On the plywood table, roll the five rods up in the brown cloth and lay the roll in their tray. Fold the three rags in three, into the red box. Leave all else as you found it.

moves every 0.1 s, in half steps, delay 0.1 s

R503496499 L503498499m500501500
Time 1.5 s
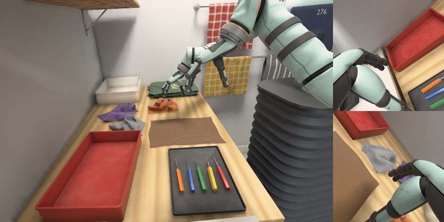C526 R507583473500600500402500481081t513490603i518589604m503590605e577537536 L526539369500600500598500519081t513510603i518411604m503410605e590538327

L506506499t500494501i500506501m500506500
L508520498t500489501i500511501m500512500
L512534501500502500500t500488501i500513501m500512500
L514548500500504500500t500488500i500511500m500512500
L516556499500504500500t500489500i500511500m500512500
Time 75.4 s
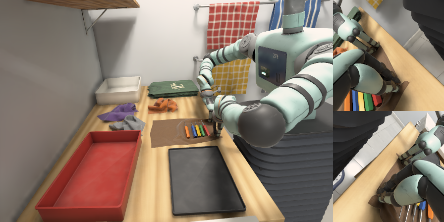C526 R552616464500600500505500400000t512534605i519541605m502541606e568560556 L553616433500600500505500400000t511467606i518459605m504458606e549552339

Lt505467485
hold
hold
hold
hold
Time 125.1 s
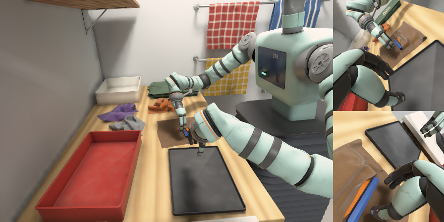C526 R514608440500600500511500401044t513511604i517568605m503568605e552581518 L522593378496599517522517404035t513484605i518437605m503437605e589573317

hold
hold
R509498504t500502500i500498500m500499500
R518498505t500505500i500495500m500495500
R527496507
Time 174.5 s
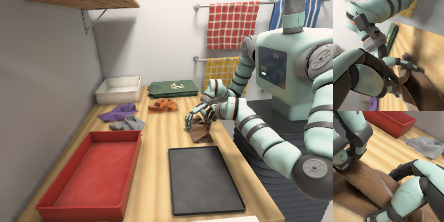C526 R533614447503593462401499490071t513499604i518580605m504584605e596605520 L542599432461586533497535406000t513463603i519455604m504456604e577576326

hold
hold
hold
hold
hold
hold
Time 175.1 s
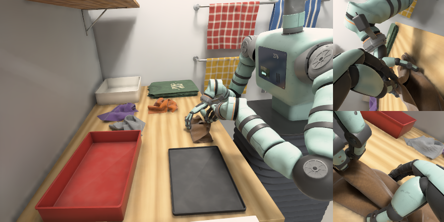C526 R533614447503593462401499490071t513499604i518580605m504584605e596605520 L542599432461586533497535406000t513463603i519455604m504456604e577576326

hold
hold
hold
hold
hold
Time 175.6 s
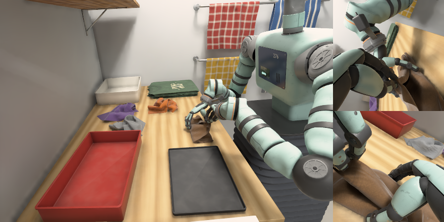C526 R533614447503593462401499490070t513499604i518580605m504584605e596605520 L542599432461586533497535406000t513463603i519455604m504456604e577576326

hold
hold
hold
hold
hold
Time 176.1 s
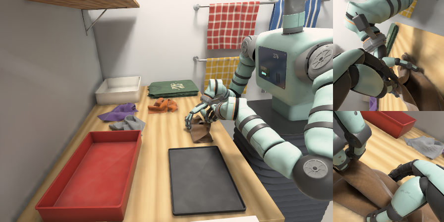C526 R533614447503593462401499490070t513499604i518580605m504584605e596605520 L542599432461586533497535406000t513463603i519455604m504456604e577576326

hold
L498498499501500498500
R502504501t499507501i500497501m499496500 L496498499503500495500
R502502501t499499501i500503501m499500501 L494500498505500489500
R501500498t499491499i500508499m499504500 L494502498505502486500
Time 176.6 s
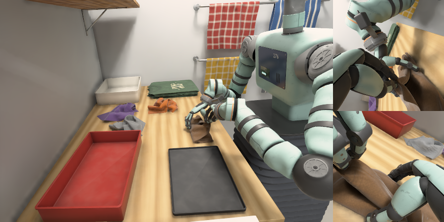C526 R533614447503593462401499490071t513499605i518580605m504585605e596605520 L541599432464586535498537407000t513463603i519455604m504456604e577576326

R501498498506500499500t499491498i500507499m500505500 L494500498505502489500
R501496498509500501500t500492498i500506498 L496498499504500491500
R502496497512500504500t500496499i500503499 L498498499503500492500
R503498499515500503500 L499498497502500494500
R501498498516500501500 L500498500502500494500
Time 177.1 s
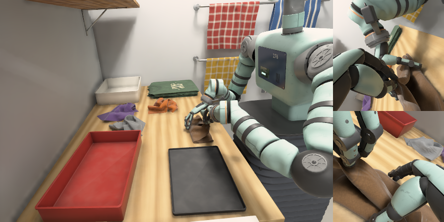C526 R533614446502595470401499490081t513489603i518587605m504590605e595606517 L540600431473588538501540408000t513463603i519455604m504456604e575572325

R499498497516500501500i500502499 L500500500502500494500
R501498498515500503500 L500500500502500494500
R502498497515500503500 L500500500502500494500
R501498498510500502500 L500498500
R501498498507500500500 L500498500499500497500
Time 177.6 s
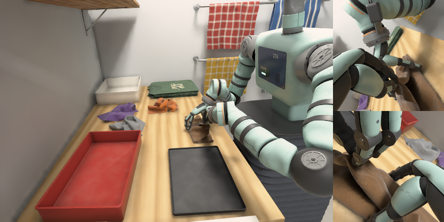C526 R533614446500599484401499490081t512489603i518586605m504590605e593607511 L540600431478589540504542409000t513463603i519455604m504456604e573570324

R503498499504500501500
hold
hold
hold
R501500503
R501504503
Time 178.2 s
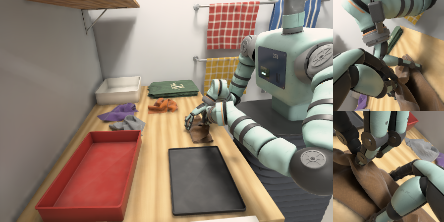C526 R533614446500599486401498490081t512489603i518586605m504590605e592607509 L539600431479589540504541409000t513463603i519455604m504456604e573570324

R502504501
R503504502499500502500
hold
Ri500504498
Ri500505498
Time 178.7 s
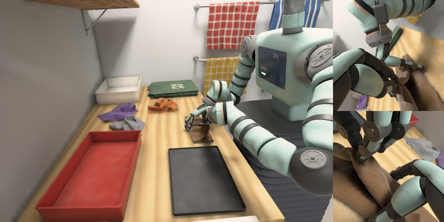C526 R533616446499599486401498490081t512489603i518586605m504590605e593607511 L539600431479589540504541409000t513463603i519455604m504456604e573570324

hold
Ri500503499
hold
hold
hold
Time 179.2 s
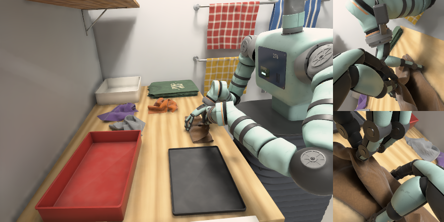C526 R533616446499599486401498490081t512489603i518588605m504590605e593607511 L539600431479589540504541409000t513463603i519455604m504456604e573570324

hold
R501498498
R501500498
hold
hold
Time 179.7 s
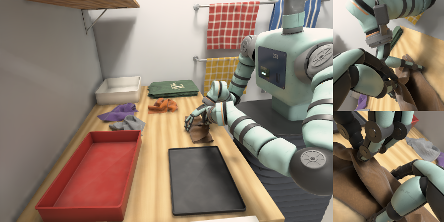C526 R533616446499599486401498490081t512489603i518588605m504590605e593607511 L539600431479589540504541409000t513463603i519455604m504456604e573570324

hold
Rt500503501i500499500m500499500
Rt500511502i500493501m500494500
R502498501501500498500t500516501i500489500m500488500
Rt500514501i500494500m500488500
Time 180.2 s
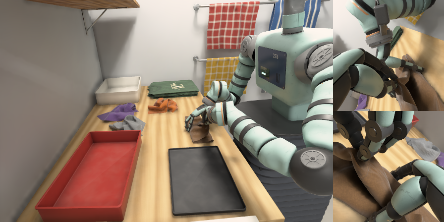C526 R533616446499599486401498490081t512493604i518585606m504586605e593607511 L539600431479589540504541409000t513463603i519455604m504456604e573570324

Rt500501500i500502499m500488500
R502498501t500509501i500496501m500496500
Rt501520501i499486503m500494500
R502498501t501531499i499479502m500493500
Rt501530497i499480501m500491500
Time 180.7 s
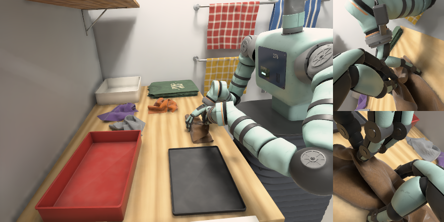C526 R533616446500599486401498490061t513505605i517579606m504579605e593607511 L539600431479589540504541409000t513463603i519455604m504456604e573570324

Rt501527496i500481499m500489499
R502496501t502525495i500479498m500487499
Rt502518494i500482495m500483498
R500496500t501508497i500489497m500489499
R500496500t500501500i500495499m500494500
